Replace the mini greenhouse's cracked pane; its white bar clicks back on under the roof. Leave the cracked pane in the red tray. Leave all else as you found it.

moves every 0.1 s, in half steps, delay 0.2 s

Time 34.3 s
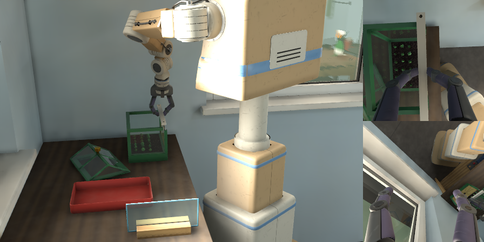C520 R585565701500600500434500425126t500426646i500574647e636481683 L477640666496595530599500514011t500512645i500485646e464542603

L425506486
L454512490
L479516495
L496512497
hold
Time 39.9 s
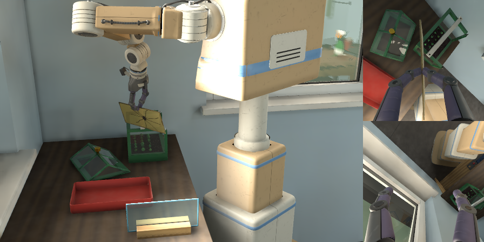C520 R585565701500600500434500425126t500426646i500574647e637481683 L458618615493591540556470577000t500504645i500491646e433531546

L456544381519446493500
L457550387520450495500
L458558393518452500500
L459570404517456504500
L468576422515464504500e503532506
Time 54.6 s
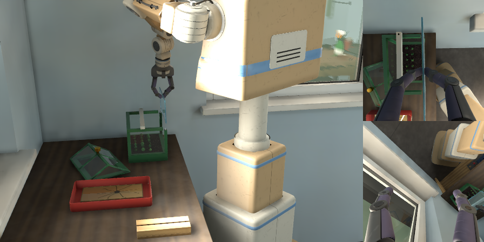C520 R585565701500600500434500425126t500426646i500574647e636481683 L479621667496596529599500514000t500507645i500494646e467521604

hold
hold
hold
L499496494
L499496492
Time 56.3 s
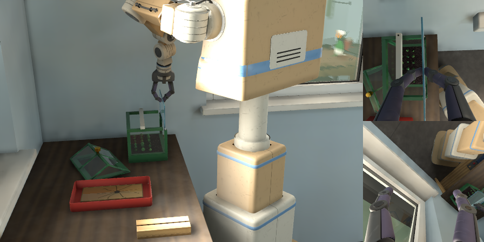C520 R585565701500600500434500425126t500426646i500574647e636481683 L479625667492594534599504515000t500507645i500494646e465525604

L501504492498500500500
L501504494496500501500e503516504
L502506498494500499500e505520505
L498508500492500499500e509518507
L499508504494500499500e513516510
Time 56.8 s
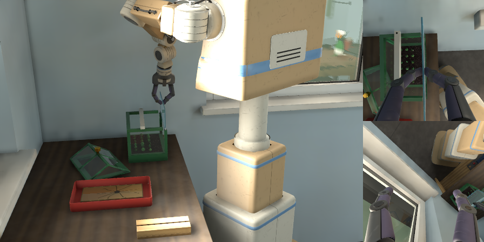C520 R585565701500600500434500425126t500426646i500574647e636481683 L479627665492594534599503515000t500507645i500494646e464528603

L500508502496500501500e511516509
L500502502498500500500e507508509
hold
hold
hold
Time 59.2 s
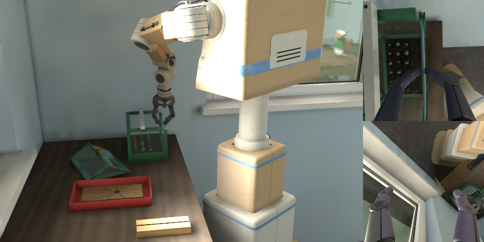C520 R585565701500600500434500425126t500426646i500574647e636481683 L479650667493595529599503515001t500510646i500492647e470548605

L430460487499502496500t500513501e456478475
L405458482499502496500
L413462485
L440472488500500498500
L467484492500500498500
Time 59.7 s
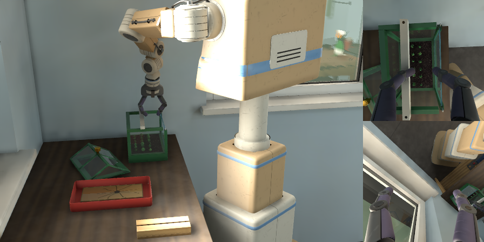C520 R585565701500600500434500425126t500426646i500574647e636481683 L465639665494595529599502514037t500528646i500474646e460540600

hold
hold
hold
hold
L501516496502502500500t500495500i500504501
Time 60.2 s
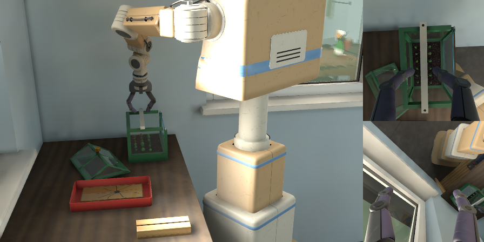C520 R585565701500600500434500425126t500426646i500574647e637481683 L457635664496596529599500513038t500528646i500473646e456537597

L502534498502504500500
L502536498500504500500t500494500i500505500
L502528498t500495500i500506500
L501514496t500495500i500506500
Lt500495500i500506500
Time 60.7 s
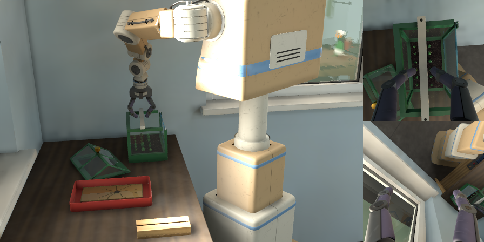C520 R585565701500600500434500425126t500426646i500574647e636481683 L457642664497596529599500511028t500522646i500477647e458542598

Lt500495500i500506500
Lt500495500i500506500
Lt500495500i500503500
L499498496t500491496i500514494
Lt500482491i500528485
L499496496t500475485i500538476
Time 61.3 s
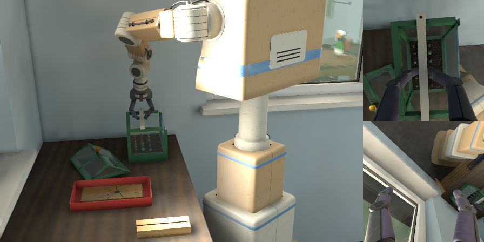C520 R585565701500600500434500425126t500426646i500574647e636481683 L457643664497596529599500511015t500515647i500484648e458543598

L502482498i500537477
L508468497t500475486i500537477
L528468500t500476487
L555476503500498500500i500538477
L580490508
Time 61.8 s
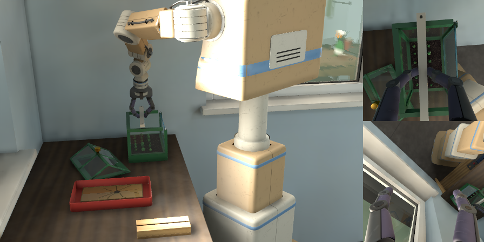C520 R585565701500600500434500425126t500426646i500574647e636481683 L458640664497595530599500511011t500513645i500485646e458541598

L590502510500496500500
L576512508
L549514502
L522510497
L506502497
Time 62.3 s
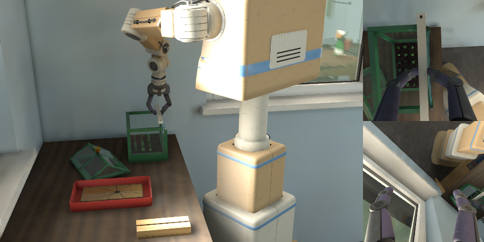C520 R585565701500600500434500425126t500426646i500574647e636481683 L476639667496595529599500513011t500513645i500485646e464541603

hold
hold
hold
hold
L499496496
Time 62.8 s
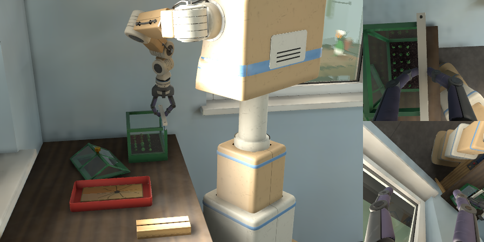C520 R585565701500600500434500425126t500426646i500574647e636481683 L479641667496595529599500513011t500513645i500485646e466542604

hold
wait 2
L500510498500498500500t500467478i500549462
L500522498t500464475i500552456
L502524498t500463475
L501518496t500464475i500552455
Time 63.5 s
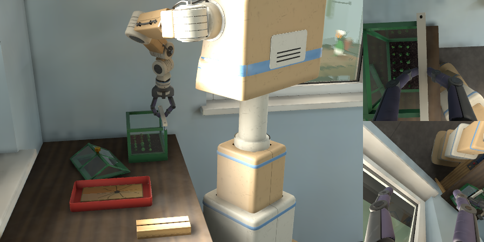C520 R585565701500600500434500425126t500426646i500574647e636481683 L479643667496596529599500514011t500513645i500485646e466543604

L501510496
L499502496
hold
hold
L499504496
L499512496
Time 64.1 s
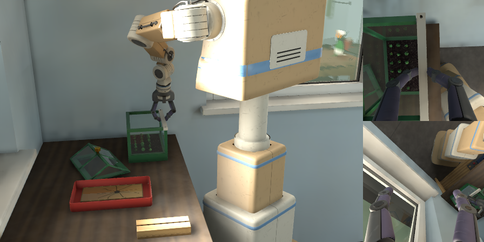C520 R585565701500600500434500425126t500426646i500574647e636481683 L479646667495596529599500514010t500513645i500486646e468546604

L499516496
L499518496i500552457
L499518496
hold
L499508496
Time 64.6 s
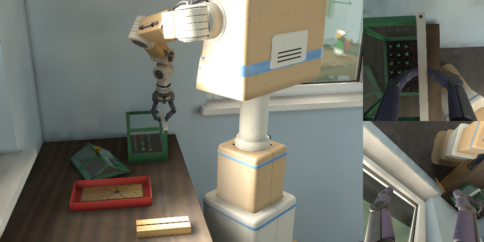C520 R585565701500600500434500425126t500426646i500574647e636481683 L479647667495595530599500514010t500512644i500485645e468547604

L499500496
L499496496
L499492496
L499492496
hold
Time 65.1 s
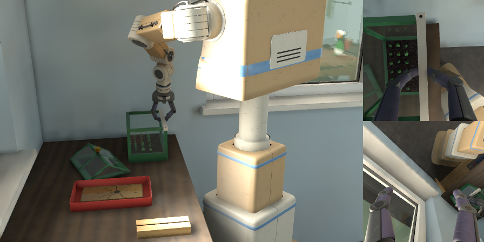C520 R585565702500600500434500425126t500426646i500574647e636481683 L479647667496596529599500514010t500513644i500486646e468547605

hold
hold
L499492496t500471482i500543471
L499488496t500489495i500517493
L499470496t500501500i500499500
L497454494500498500500t500503500i500497500
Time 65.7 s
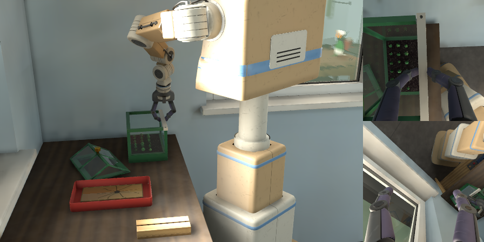C520 R585565701500600500434500425126t500426646i500574647e636481682 L479647667496596529599500514011t500513645i500486646e468546604

L488456487500496500500t500504499i500496499
L473474475500496500500t500514501i500486501
L444480461500490500500
L420482446500486500500t500509501
L405482436500484500500i500496500
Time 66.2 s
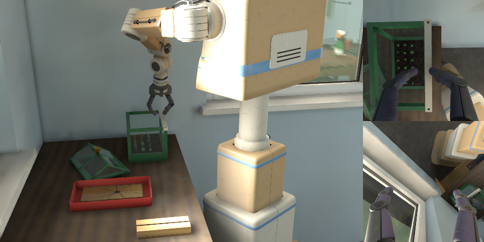C520 R585565701500600500434500425126t500426646i500574647e636481683 L475639664494595529599501517029t500523645i500477646e463540602

L402484430500484500500
L400488430500482500500t500501501
L400494430500482500500t500501500
L400498432500484500500
L400504432498484500500
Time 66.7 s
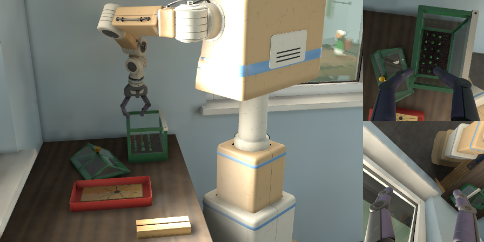C520 R585565701500600500434500425126t500426646i500574647e637481683 L449635647490595528595501532041t500529646i500471647e447535586

L400516432500482500500
L407530436500482500500
L416550442500484500500
L435564454500490500500
L462560471500494502500
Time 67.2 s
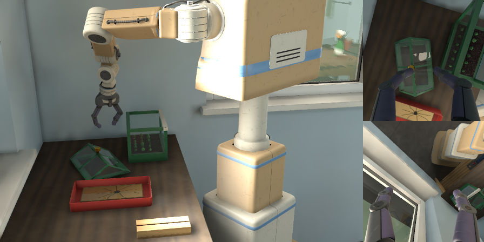C520 R585565701500600500434500425126t500426646i500574647e637481683 L423640630486596526589500546042t500529646i500471647e438537570

L486548486
L499524496
L502506498
hold
hold
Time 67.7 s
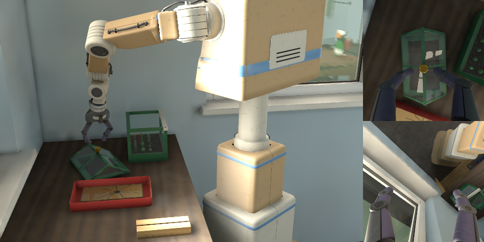C520 R585565701500600500434500425126t500426646i500574647e636481683 L416653625485595525587501550042t500529646i500471647e439547569

hold
hold
L502498500
L504496501
hold
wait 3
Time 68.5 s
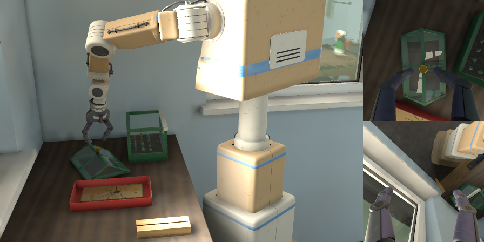C520 R585565701500600500434500425126t500426646i500574647e636481683 L416653625484595526587501550042t500529646i500471647e439547569

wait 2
L499520496t500496500i500505500
L499542494500502498500
L501542496t500496500i500505500
L502530498t500496500i500505500
L502516498t500496500i500505500
Lt500496500i500505500
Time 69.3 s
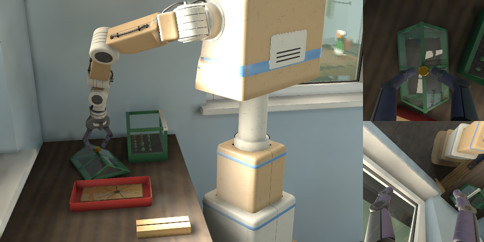C520 R585565701500600500434500425126t500426646i500574647e636481683 L416661625486596525587500549032t500525646i500476647e441552571

L502496498t500496500i500505500
Lt500496500i500505500
Lt500496500i500501500
Lt500498500
Lt500491497i500516494
L502492498t500482492i500530485
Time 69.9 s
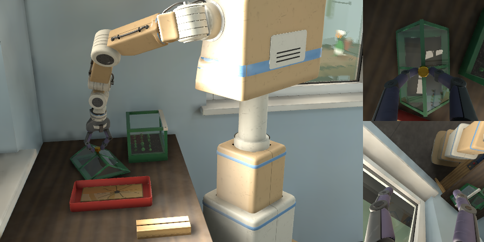C520 R585565701500600500434500425126t500426646i500574647e636481683 L416662625486596525587500549021t500519646i500481647e442554571

L502474498t500475487i500539477
L500446498i500537478
L500412498t500475487i500537479
L502386498
L502372500
L504370499
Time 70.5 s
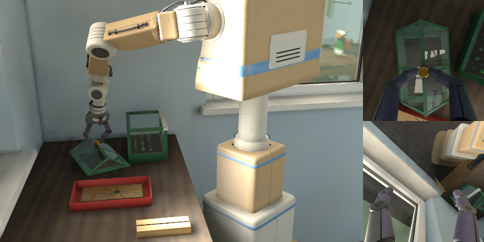C520 R585565701500600500434500425126t500426646i500574647e637481683 L416652625485596526587500549017t500517645i500484646e439546568

L511380505500502500500
L522398515500504500500
L548422540500512498500
L573446563500518498500
L591472577498522500500
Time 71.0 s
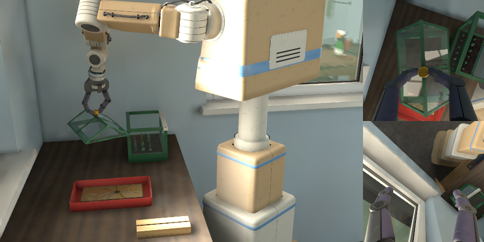C520 R585565701500600500434500425126t500426646i500574647e636481683 L418621627485595527588500548017t500517645i500484646e436526561

L600488584500522500500
L599502582500522500500e542502587
L597510582500524500500
L593516579500524500500
L586520571502520500500
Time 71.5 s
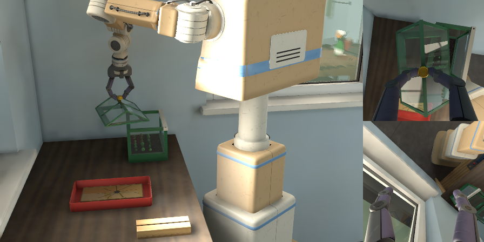C520 R585565701500600500434500425126t500426646i500574647e636481683 L440615647491596528595500531017t500517645i500484646e443522578

L565518552502516500500
L543514533502510500500
L520506514
L506500501500502500500
hold
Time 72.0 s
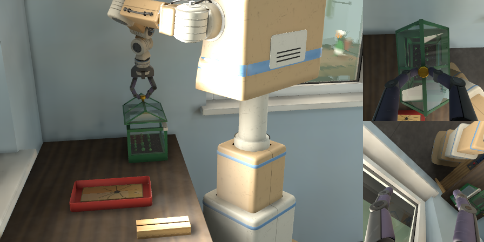C520 R585565701500600500434500425126t500426646i500574647e636481683 L460620664495596529599500515017t500517645i500484646e455527595

hold
hold
hold
hold
L497496494
hold
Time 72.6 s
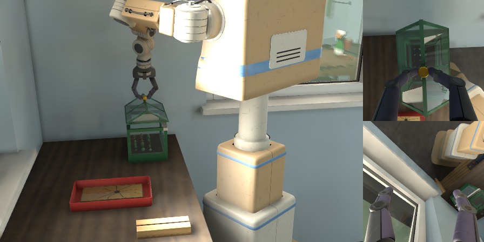C520 R585565701500600500434500425126t500426646i500574647e637481683 L461621665496596529599500514017t500517645i500484646e456527596

hold
L501496496
hold
hold
hold
hold
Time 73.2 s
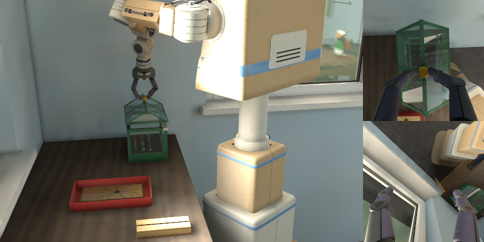C520 R585565701500600500434500425126t500426646i500574647e637481683 L461621664496596529599500514017t500517645i500484646e455527596

hold
L499508496
L500518498502502500500
L500518498
L499514496
L501510496
L501506496
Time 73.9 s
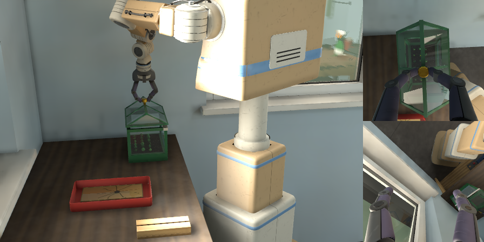C520 R585565701500600500434500425126t500426646i500574647e637481683 L460625665496595530599500513017t500517645i500484646e455530596

L499502496
hold
hold
Lt500481492i500529486
L501492496t500493498i500511497
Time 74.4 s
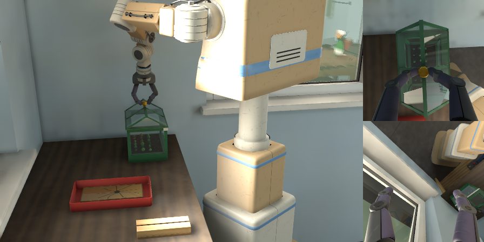C520 R585565701500600500434500425126t500426646i500574647e637481683 L460627664496595530599500513017t500517645i500484646e456531596

L501474496t500501500i500499500
L503452496t500503500i500497500
L514426486t500505499i500496499
L529414472t500514500i500485500
L549420457
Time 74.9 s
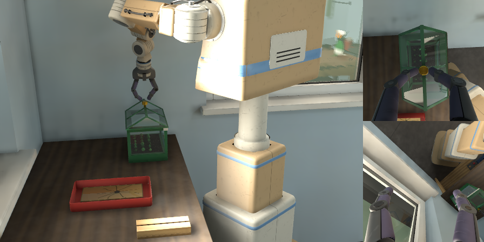C520 R585565701500600500434500425126t500426646i500574647e636481683 L461620664496595530599500513021t500519645i500482647e455528596

L564444447498500500500t500509501
L560466452
L545480462
L523492479t500501500
L509496491
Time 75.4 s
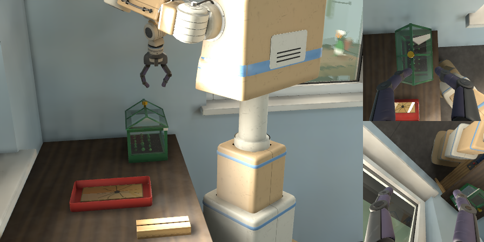C520 R585565701500600500434500425126t500426646i500574647e636481683 L474605654495595530599501513049t500533646i500468647e453515590

L501498496
hold
hold
hold
hold
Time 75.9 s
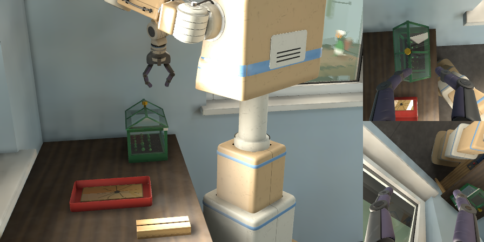C520 R585565701500600500434500425126t500426646i500574647e636481683 L476605652496595530599501513050t500534646i500467647e453514590

hold
hold
hold
hold
hold
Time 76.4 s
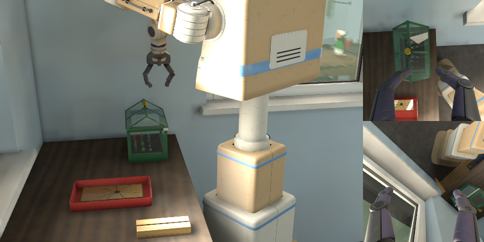C520 R585565701500600500434500425126t500426646i500574647e636481683 L476605652496595529599501513050t500534646i500467647e453514590

done
